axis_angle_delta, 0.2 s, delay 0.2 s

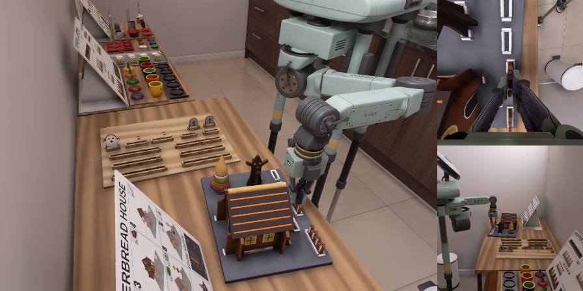R 549 289 50, 0 0 -100, -88 47 0, 7. Base. Camera 1081 579 618, -53 -61 -59, -77 64 3

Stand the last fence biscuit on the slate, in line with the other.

position: 0.0 0.0 -0.1; rotation: 0.01 -1.00 0.08 0.1; gripper: 1.8
